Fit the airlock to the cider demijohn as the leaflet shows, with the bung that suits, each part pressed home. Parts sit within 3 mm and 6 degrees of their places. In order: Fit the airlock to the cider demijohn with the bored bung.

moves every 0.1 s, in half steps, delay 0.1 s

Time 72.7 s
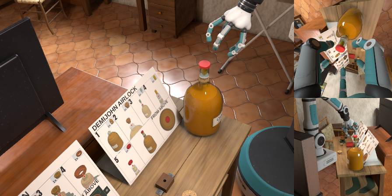C543 R556653482450586488495484401085t500450646i548484646m529541647r470541646l452484646e673547508

R526484509498500510500
hold
R504498502
R500500502
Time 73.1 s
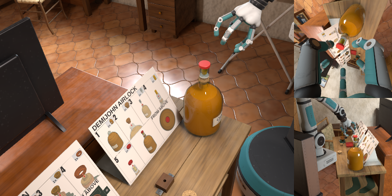C543 R562650483443581487497482402085t500450646i548484646m529541647r470541646l452484646e683549510

hold
hold
hold
hold
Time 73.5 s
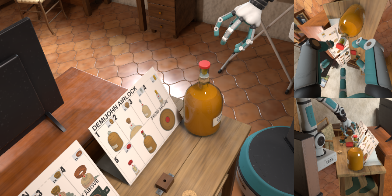C543 R562650483443581487497482402085t500450646i548484646m529541647r470541646l452484646e684549510

hold
hold
hold
hold
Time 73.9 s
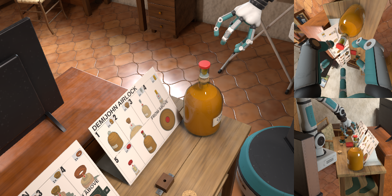C543 R562650483443581487497482402085t500450646i548484646m529541647r470541646l452484646e684549510

hold
hold
hold
hold
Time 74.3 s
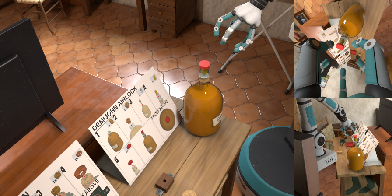C543 R562650483443581487497482402085t500450646i548484646m529541647r470541646l452484646e684549510

done
